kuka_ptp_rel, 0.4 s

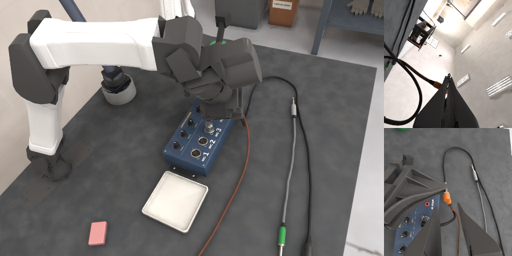R joints 31 28 65 68 60 100, 393 42 998, -2 57 -82, 90 37 24, 32. L joints 60 13 148 -77 150 -69, 375 89 949, 100 0 6, -5 45 89, 5. Camera 645 -367 1439, -44 45 -78, 80 59 -11

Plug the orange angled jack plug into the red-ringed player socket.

R: PTP_REL {A1 0.34, A2 -0.10, A3 3.46, A4 -4.17, A5 -0.77, A6 0.42}
R: GRIP(25.8)
L: GRIP(0.0)
